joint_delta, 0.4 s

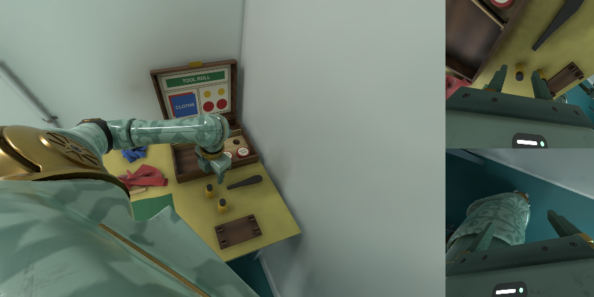R joints -23 -1 -8 97 18 -81 32, 186 -193 606, 0 0 -100, 0 -100 0, 110. L joints 27 58 -40 127 97 -118 88, 344 289 881, 1 0 -100, -7 -100 -1, 51. Torso joints 354. Base. Head 41 49. Camera 119 52 1388, 50 43 -75, 66 -75 0

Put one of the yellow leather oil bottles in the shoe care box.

R500500500500499500500500 L442511493529441542498500 B500500500
